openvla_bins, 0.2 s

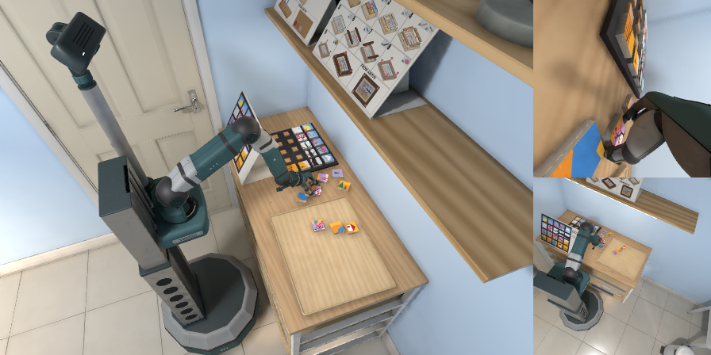R 238 58 1531, 65 65 38, 37 -72 59, 30, tips 15 15 125, 15 76 125, 6 44 66. Base. Camera 1227, -6 -65 -76

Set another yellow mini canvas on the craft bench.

128 128 128 128 128 128 73 126 124 128 128 131 128 128 128 128 128 128 128
